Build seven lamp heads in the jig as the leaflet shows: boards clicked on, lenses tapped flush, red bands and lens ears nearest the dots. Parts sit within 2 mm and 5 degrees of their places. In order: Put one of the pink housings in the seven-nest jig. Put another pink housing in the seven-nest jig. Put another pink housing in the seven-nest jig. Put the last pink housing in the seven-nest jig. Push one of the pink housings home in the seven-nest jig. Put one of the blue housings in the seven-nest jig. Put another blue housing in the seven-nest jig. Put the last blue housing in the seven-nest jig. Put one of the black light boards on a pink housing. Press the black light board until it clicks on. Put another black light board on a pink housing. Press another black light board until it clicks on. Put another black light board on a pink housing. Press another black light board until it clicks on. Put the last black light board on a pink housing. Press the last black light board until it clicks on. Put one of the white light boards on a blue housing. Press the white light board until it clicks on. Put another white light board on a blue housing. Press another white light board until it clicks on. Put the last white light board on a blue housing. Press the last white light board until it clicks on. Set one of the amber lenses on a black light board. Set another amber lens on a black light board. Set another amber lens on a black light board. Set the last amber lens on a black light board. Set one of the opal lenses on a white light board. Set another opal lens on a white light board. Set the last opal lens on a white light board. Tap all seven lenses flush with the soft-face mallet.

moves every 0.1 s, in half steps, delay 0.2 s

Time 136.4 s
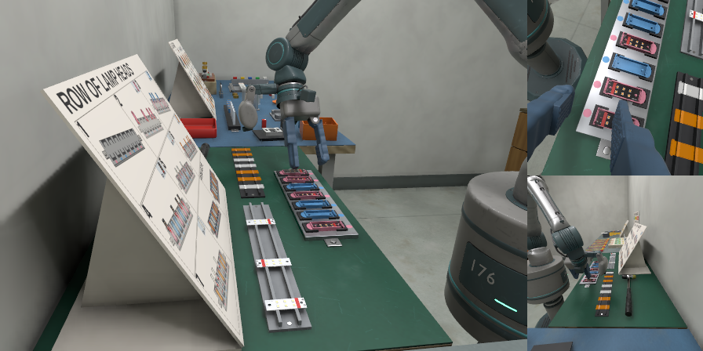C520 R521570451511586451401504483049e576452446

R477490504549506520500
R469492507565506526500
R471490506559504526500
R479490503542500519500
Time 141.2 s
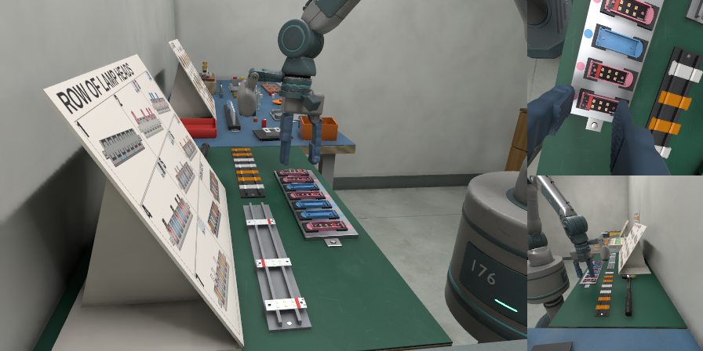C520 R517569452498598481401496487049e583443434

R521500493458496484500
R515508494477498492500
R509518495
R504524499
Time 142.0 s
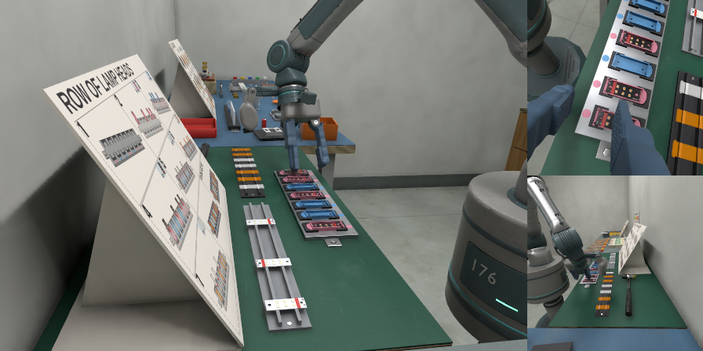C520 R521571451510586450401503484049e575453446

R502488498502500498500
R502486498
hold
hold
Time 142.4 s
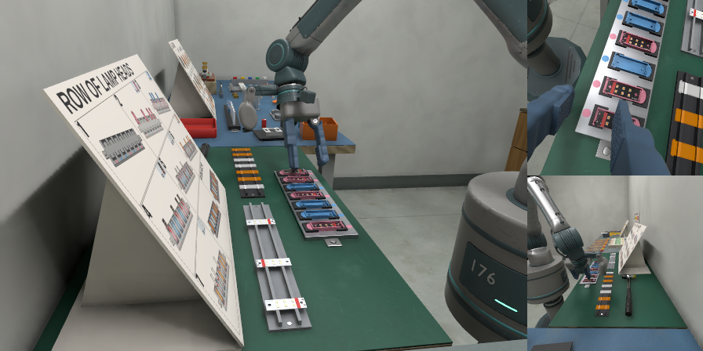C520 R521570451511586451401504484049e576452446

hold
hold
hold
R496494501511502506500
R487494504526504512500
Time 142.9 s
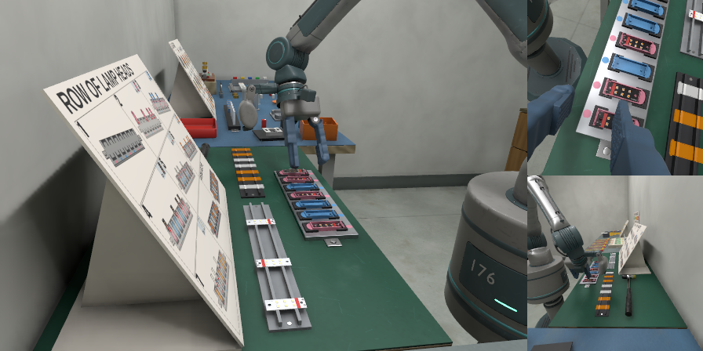C520 R521570451511586451401504484049e576452445

R477492505550504520500
R471492508565504526500
R471490506559504526500
R479490503542502520500
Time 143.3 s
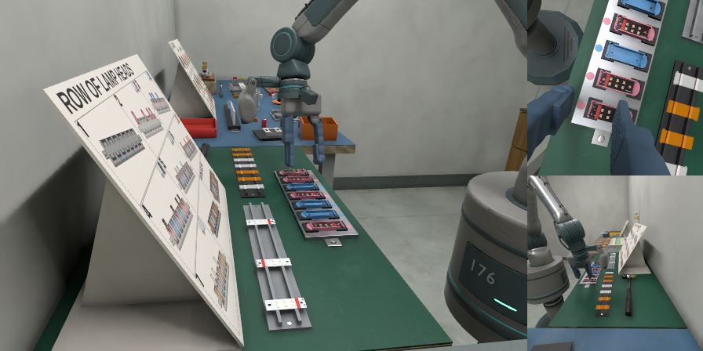C520 R517569453499598479401496486049e582443435

R490494503523500511500
hold
hold
hold
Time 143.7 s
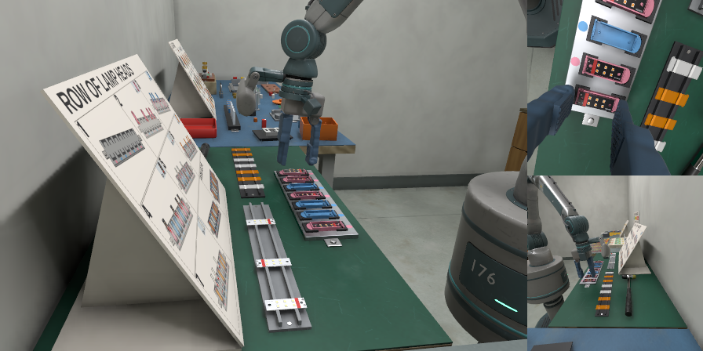C520 R514569453490599499402489486049e586439429

R511498511507500495500
R522498524515500489500
R530500535520502486500
R532500536522502485500
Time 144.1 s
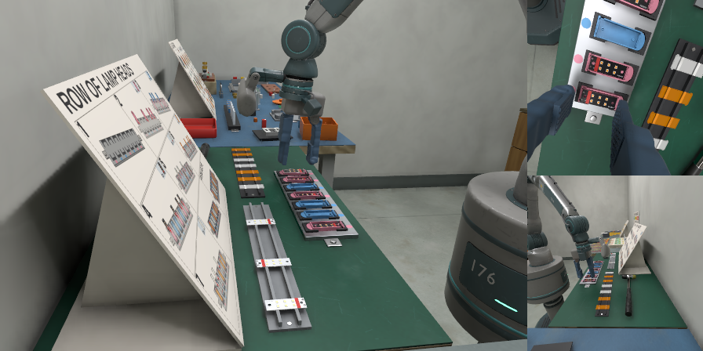C520 R515569455492600501401492485049e586439429

R523500527515502490500
R510500512
R504504503502500498500
R502510498
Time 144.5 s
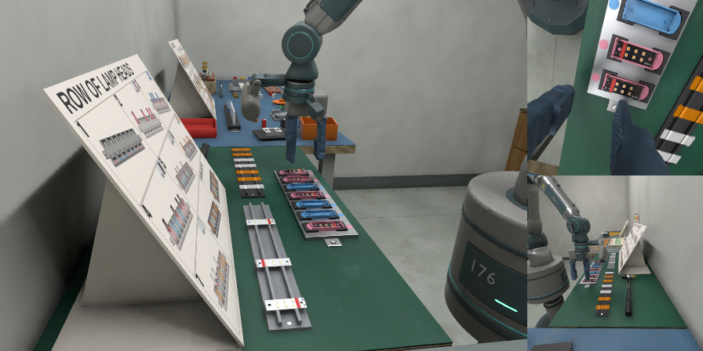C520 R520569461500599513401502486049e585440428

R502512498
R502508498
R502504500
hold
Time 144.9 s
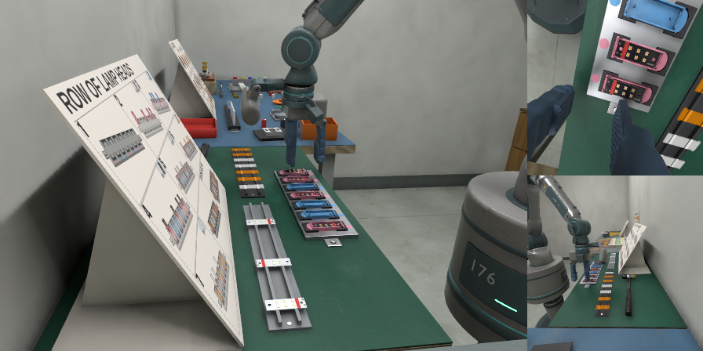C520 R520571461501599514401503486049e584441429

R504500499
R505498495
R503498494
R501496494
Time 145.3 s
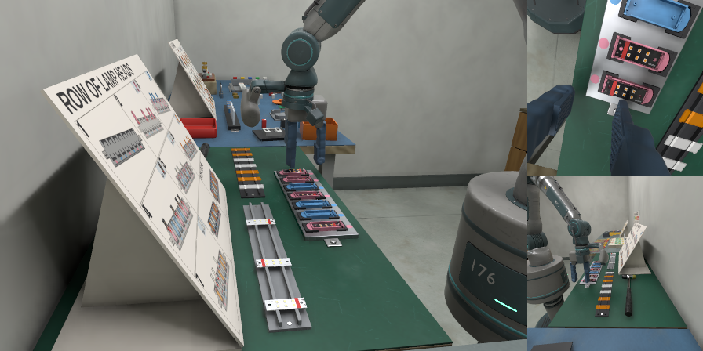C520 R520572461501599514401503486049e583441429

hold
hold
R504498501
R502496502
R502490500
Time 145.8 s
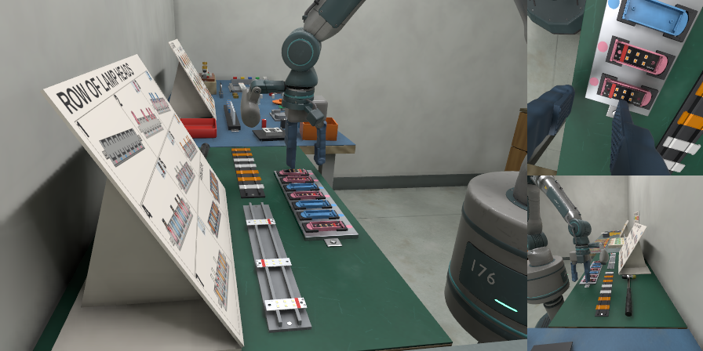C520 R520572460501599514401503486049e583441428

R500484498498500502500
R492484485491500507500
R480486473484498512500
R473488466480498515500
